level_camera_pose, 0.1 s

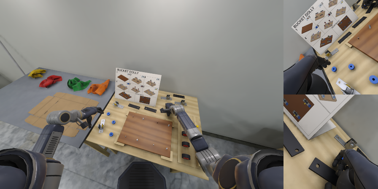R 232 762 458, 0 100 1, -1 -1 100, 26, tips 16 18 106, 17 75 107, 6 44 75, -10 40 66, -21 39 60. L -311 599 299, 0 100 0, -43 0 -90, 96, tips 15 12 123, 21 -106 124, 4 -106 125, -13 -107 122, -28 -104 102. Base. Head 0 49. Camera 758, 0 75 66, 100 0 0
R558691365500600501499499600026t500500500i500500500m500500500r500500500l500500500 L422650325500600500457500410096t500500500i500500500m500500500r500500500l500500500 B500500500 E500500

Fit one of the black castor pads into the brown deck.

R558691365500600500499500600020t501504500i500495500
